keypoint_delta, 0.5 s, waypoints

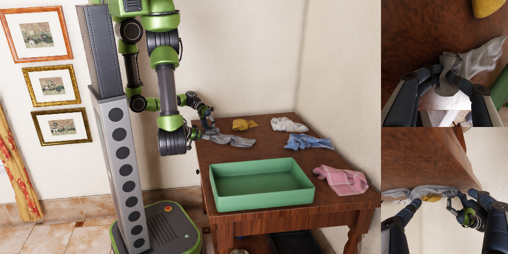R 24 718 1353, 40 56 72, -87 0 49, 89, tips 0 -54 146, 12 52 147, -12 53 147. L 84 757 1512, 35 85 -40, 55 -53 -65, 3, tips 0 10 142, 12 -10 145, -12 -10 144. Base. Camera 1542, -2 43 90, 100 5 0

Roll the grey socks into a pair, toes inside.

R500499500496502502504502498t500500500i500500500m500500500 L508491492485513515489506510t500477486i500520490m500520490 B500500500
